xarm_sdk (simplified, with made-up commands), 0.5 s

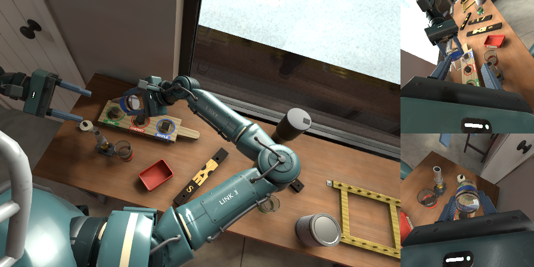R 453 -118 177, 7 79 -61, 85 27 45, 51. L 400 -4 221, 0 -90 -43, -64 33 -69, 70. Base. Camera 65 -269 783, 45 -11 -89, 4 -99 14
right.set_servo_cartesian([453.2, -118.2, 176.9, 143.3, -40.9, 133.8])
right.set_gripper_position(394)
left.set_servo_cartesian([399.9, -3.8, 220.7, -121.9, -35.6, -160.2])
left.set_gripper_position(538)
base.move(0.0, 0.0, 0.0)

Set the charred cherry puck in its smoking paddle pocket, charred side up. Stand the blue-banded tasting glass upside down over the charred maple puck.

right.set_servo_cartesian([457.1, -151.2, 161.8, 162.2, -26.4, 119.5])
right.set_gripper_position(363)
left.set_servo_cartesian([382.3, -36.2, 204.4, -145.4, -25.7, -148.1])
left.set_gripper_position(602)
base.move(-0.1, -0.2, 0.0)
